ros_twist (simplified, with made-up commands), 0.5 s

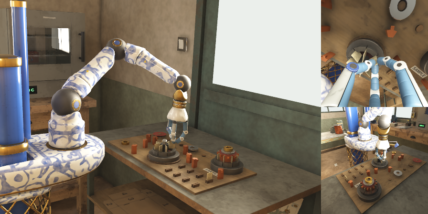R 489 -157 93, -8 3 -100, 10 -99 -4, 4, tips 0 -6 145, 14 8 147, -6 5 146. Base. Camera -486 -1284 583, 60 76 -23, 79 -61 5

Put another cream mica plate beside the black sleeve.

twist: {linear: {x: -0.003, y: 0.001, z: -0.007}, angular: {x: -0.03, y: -0.03, z: 0.00}}
gripper: {position: 0.005}
thumb: {thumb_x: 0.000, thumb_y: 0.000, thumb_z: 0.000}
index: {index_x: 0.000, index_y: 0.000, index_z: 0.000}
middle: {middle_x: 0.000, middle_y: 0.000, middle_z: 0.000}
cmd_vel: {linear: {x: 0.000, y: 0.000}, angular: {z: 0.000}}
